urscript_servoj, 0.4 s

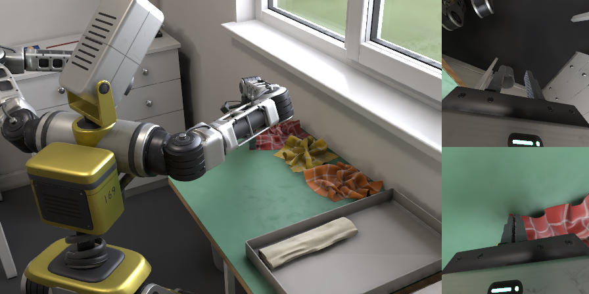R joints 95 30 -110 67 101 -76 98, 559 -211 14, 0 0 -100, 90 44 0, 3. L joints 125 53 -124 111 107 -79 20, 409 244 111, 0 0 -100, 51 86 0, 41. Torso joints 297. Base. Camera -849 -681 875, 80 33 -50, 36 -93 -5
servoj([1.6618, 0.5220, -1.9188, 1.1656, 1.7645, -1.3251, 1.7171]) # right
rq_move(247) # right
servoj([2.1747, 0.9293, -2.1556, 1.9458, 1.8694, -1.3743, 0.3520]) # left
rq_move(160) # left
set_torso([0.297])
set_base([0.000, 0.000, 0.0000])

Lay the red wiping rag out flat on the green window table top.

servoj([1.6812, 0.5404, -1.9146, 1.2014, 1.7550, -1.3297, 1.7268]) # right
rq_move(255) # right
servoj([2.1755, 0.9298, -2.1555, 1.9467, 1.8694, -1.3747, 0.3524]) # left
set_base([0.000, 0.000, 0.0002])
